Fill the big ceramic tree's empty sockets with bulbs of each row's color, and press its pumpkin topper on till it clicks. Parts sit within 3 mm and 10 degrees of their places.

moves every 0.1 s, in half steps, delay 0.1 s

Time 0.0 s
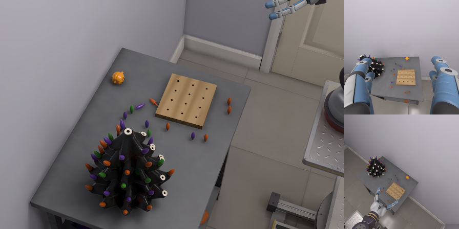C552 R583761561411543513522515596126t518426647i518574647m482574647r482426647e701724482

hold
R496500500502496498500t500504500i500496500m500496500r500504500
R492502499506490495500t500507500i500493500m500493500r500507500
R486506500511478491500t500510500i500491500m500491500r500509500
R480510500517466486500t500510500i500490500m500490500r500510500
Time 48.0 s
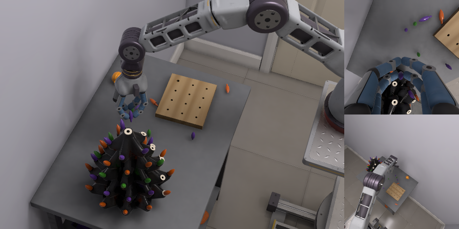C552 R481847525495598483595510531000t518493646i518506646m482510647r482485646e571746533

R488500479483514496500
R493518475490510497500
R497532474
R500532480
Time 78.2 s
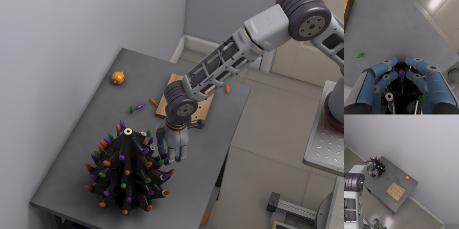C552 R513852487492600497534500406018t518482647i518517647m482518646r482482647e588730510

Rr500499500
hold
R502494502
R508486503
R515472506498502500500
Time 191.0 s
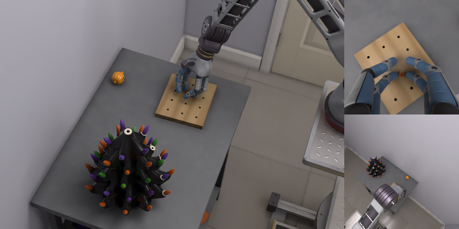C552 R529872566467591473438500578016t518484647i518516647m482517647r482484647e590732563

Rt500505500i500495500m500495500r500505500
Rt500505500i500495500m500495500r500505500
Rt500505500i500495500m500500499r500500499
Rt500505500i500495500m500500499r500500499
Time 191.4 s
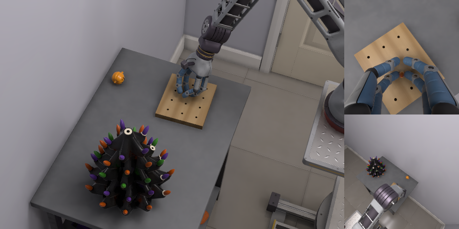C552 R529872566467591473438500578004t518491647i518511647m482513647r482487647e590732563

Rt500501500i500499500m500497499r500503499
R500498500t500503498i500495497m500491497r500509497
R500488500t500506496i500490494m500486495r500514495
R500474500t500508496i500488494m500484494r500516494
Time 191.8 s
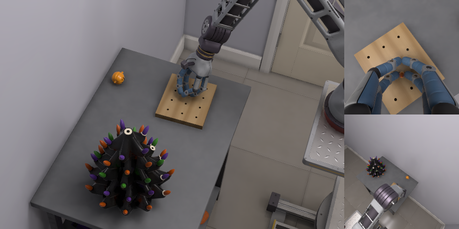C552 R529872566467591473438500578000t518494647i518507647m482513647r482487647e590732563

R500456498t500501499i500497499m500493498r500507498
R499444494502494502500m500494498
R495440476504476504500i500498499
R493446457509458505500
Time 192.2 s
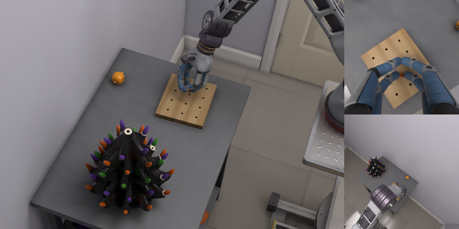C552 R529864566467591473437500577000t518493646i518507646m482512647r482487647e595728561

R489454437513442507500
R488460427515432508500
R487462423515426510500i500497499
R489462423515426510500
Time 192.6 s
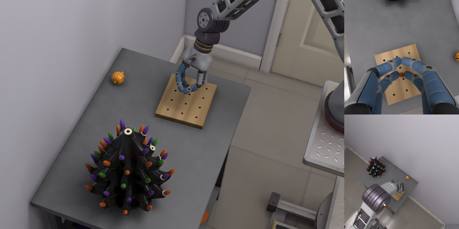C552 R527855554473592470413491549000t518493646i518507646m482512647r482487647e598723553

R487458421515426510500
R487456419517426510500
R487456419517426510500
R487456419517426510500
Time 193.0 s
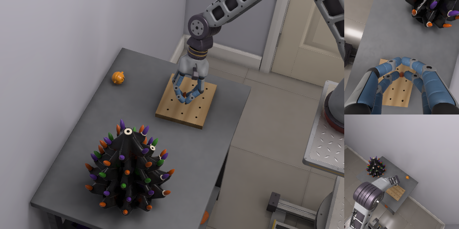C552 R525846538483594470402481498000t518493646i518507646m482512647r482487647e600720544

R487458419515426510500
R489458419515426510500
R489458419517426510500
R489460419519426510500
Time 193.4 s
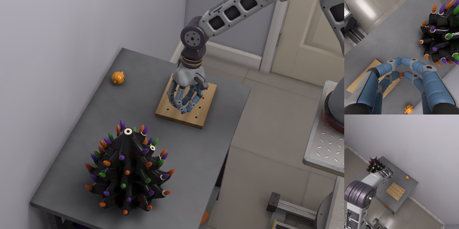C552 R522838522490596474418478448000t518493646i518507646m482512647r482487647e602718534

R489460419519426508500
R489458419517428508500
R491456417517428510500
R493456418519428510500
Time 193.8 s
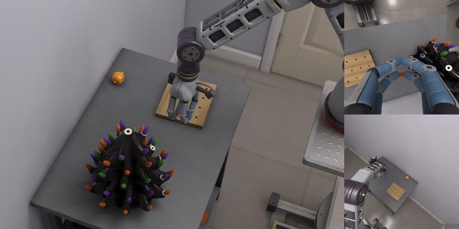C552 R520829506495599484456483412000t518493646i518507646m482512647r482487647e603717525

R491460421519430510500
R490466427517436510500
R487482439515448508500
R483500454511464505500
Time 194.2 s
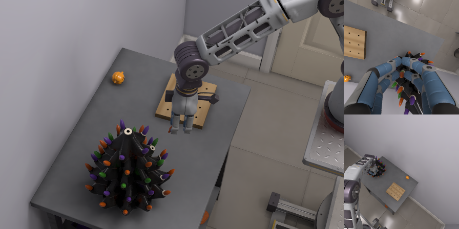C552 R519821490493600494504495400000t518493646i518507646m482512647r482487647e604717516

R479522472506480501500
R478530486
R483530496
R490518499
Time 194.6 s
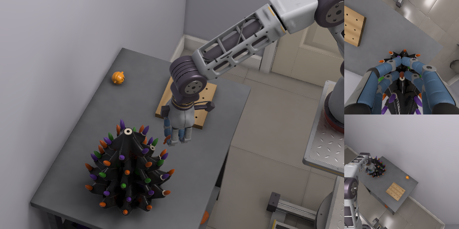C552 R515824484492600499522500402000t518493646i518507646m482512647r482487647e600720512

hold
R498502500
hold
hold
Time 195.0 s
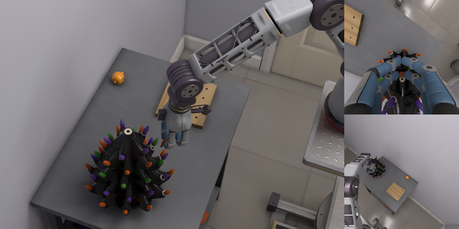C552 R513826483492600498521500402000t518493646i518507646m482512647r482487647e599722511

hold
R498500498500500502500
R494498499500500504500
R492496497
R490494497
R490496497
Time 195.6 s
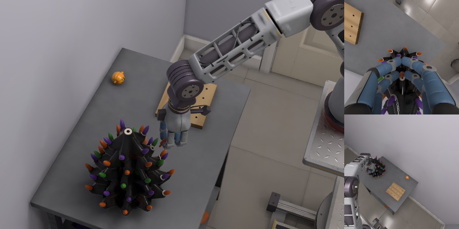C552 R512826483490600499521501402000t518493646i518507646m482512647r482487647e599722511

R490496499
R490496499
R492498497
R492498497
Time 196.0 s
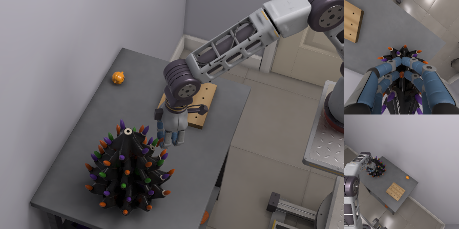C552 R510825483490600499521501402000t518493646i518507646m482512647r482487647e598723511

R492498499
R494500499
R496504498
R496504498
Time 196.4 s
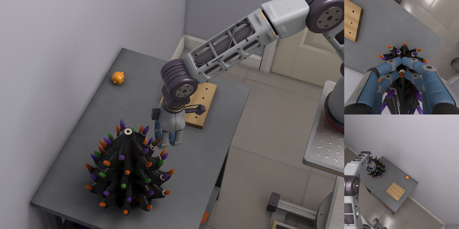C552 R509825482490600499521501402000t518493646i518507646m482512647r482487647e596723511

R496504500
R498504500
R498506500
R498506500
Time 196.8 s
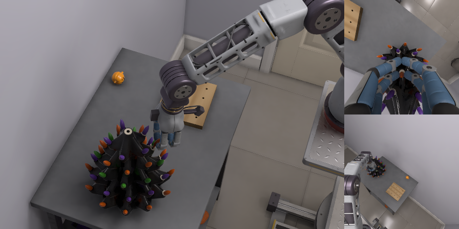C552 R508826482490600499521501402000t518493646i518507646m482512647r482487647e596724510

R496506498
R496506498
R496508498
R496506500
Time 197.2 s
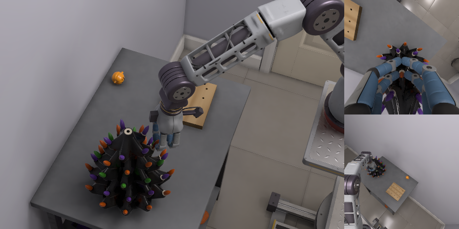C552 R507827482490600499521501402000t518493646i518507646m482512647r482487647e595725510

R496506498
R496504498
R498506498
R498504500
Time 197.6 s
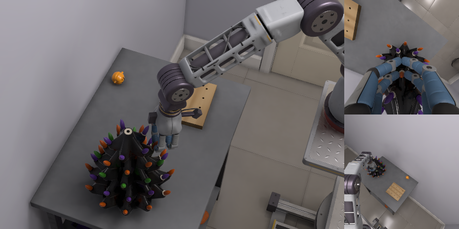C552 R507828482490600499521501402000t518493646i518507646m482512647r482487647e594726510

R498504500
R498502500
R498504500
R498504500
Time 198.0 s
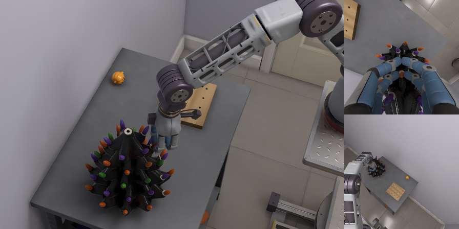C552 R506829482490600499521501402000t518493646i518507646m482512647r482487647e593726510

R498504498
R500500500
hold
hold
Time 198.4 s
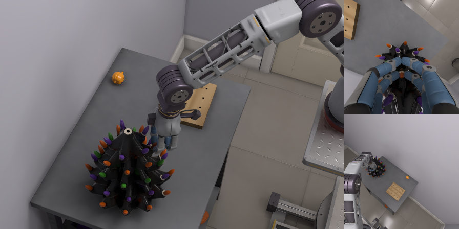C552 R506829482490600499521501402000t518493646i518507646m482512647r482488647e593726510

hold
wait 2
Rr500506498
Rt500497500i500502500m500498499r500502498
Rt500491501i500509501m500504500r500496500
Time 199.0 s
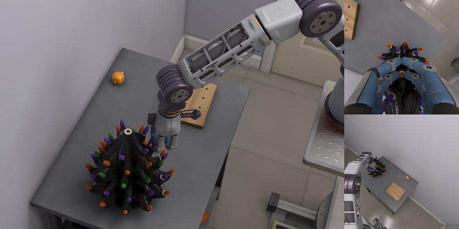C552 R506829482490600499521501402000t518493646i518507646m482513647r482487647e593726510

Rt500488501i500513501m500507500r500493500
Rm500507500r500493500
Rt500495500m500504500r500496500
hold
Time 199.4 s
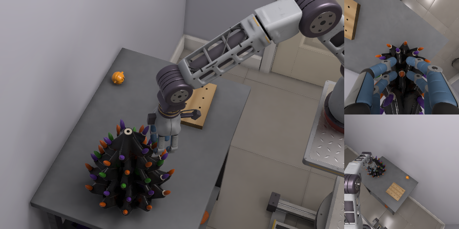C552 R506829482490600499521501402021t518481647i518519647m482519647r482481647e593726510

hold
R502496500
R506488501
R512480503
R517472504
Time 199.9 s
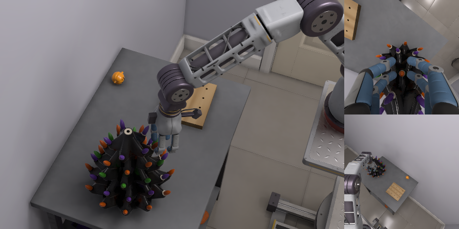C552 R507828482490600499521501402024t518480647i518520647m482520647r482480647e594726510

R519470504
R514474502
R508486501
R502494500
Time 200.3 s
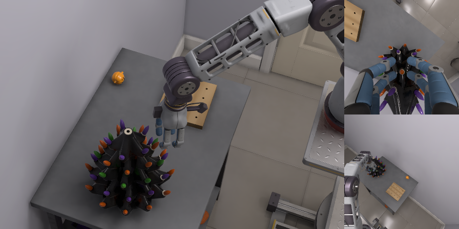C552 R510822483490600499521501402024t518480647i518520647m482520647r482480647e598722511

hold
hold
hold
R503496510498508500500t500498500i500502500m500502500r500498500
R507490523498516500500t500494500i500506500m500506500r500494500
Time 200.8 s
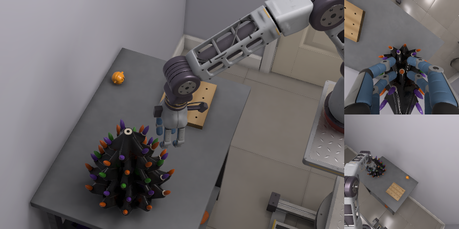C552 R510822483490600499521501402024t518480647i518520647m482520647r482480647e598722511

R509484543494528503500t500491500i500509500m500509500r500491500
R507484560492538503500t500490500i500510500m500511500r500489500
R501488580490550503500t500490500i500511500m500511500r500489500
R494498591490560503500t500493500m500508500r500492500
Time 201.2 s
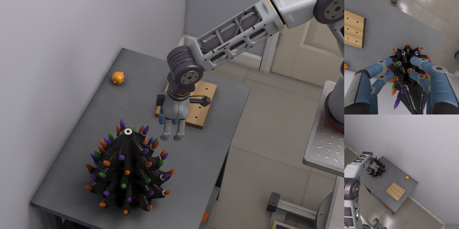C552 R511819490488599497504497400041t518471647i518528647m482528647r482472647e602719515

R479516597490562503500t500496500
R464532595492560503500
R452546592494558503500
R450546588494556503500i500501500
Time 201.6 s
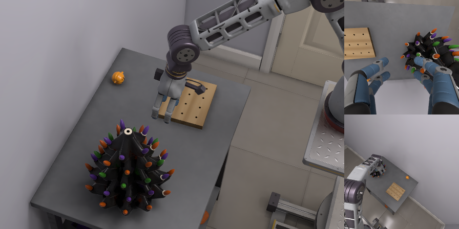C552 R508822509485599496463490407055t518464647i518535647m482536647r482464647e601718523

R448548588492556503500
R448546590492556505500
R448544592492558505500
R450542592491560505500
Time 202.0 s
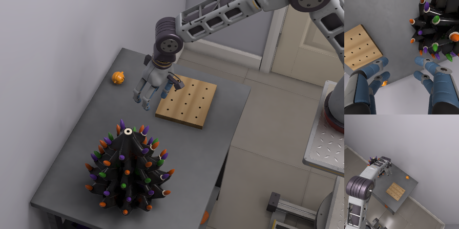C552 R497831527482598497431485430056t518464647i518536647m482536647r482464647e592725530

R452542592491562505500
R452542592491560507500
R452546592491558505500
R452546592491558507500
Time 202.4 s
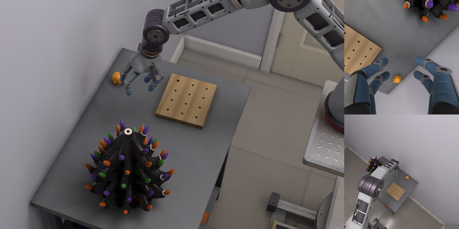C552 R487840546478597499409479465056t518464647i518536647m482536647r482464647e583732538

R452546592491558507500
R454544592491558507500
R454546592491560507500
R456544588491558509500
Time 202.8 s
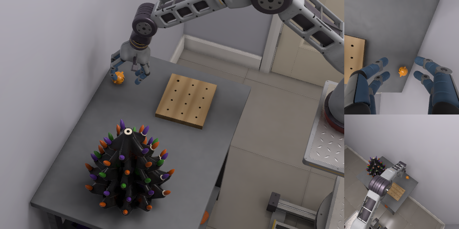C552 R477849565474597501404474506056t518464647i518536647m482536647r482464647e575743548

R462546575491548507500
R472550557493536507500
R485552532496520504500
R495546513
